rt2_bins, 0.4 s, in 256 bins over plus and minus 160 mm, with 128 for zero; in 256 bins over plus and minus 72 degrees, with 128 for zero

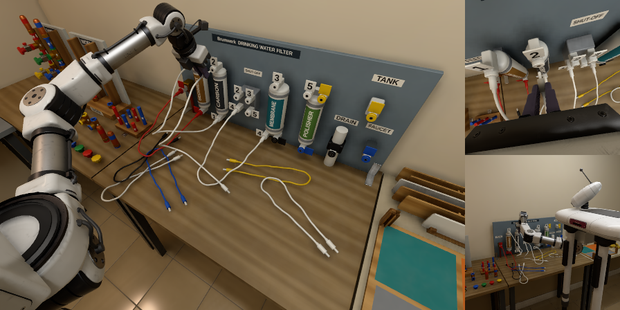R 874 215 302, 47 -1 -88, 1 -100 1, 12. Base. Camera 294 -296 684, 57 39 -72, 54 -84 -4

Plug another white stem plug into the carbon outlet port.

0 138 127 128 128 128 128 255 128 128 128
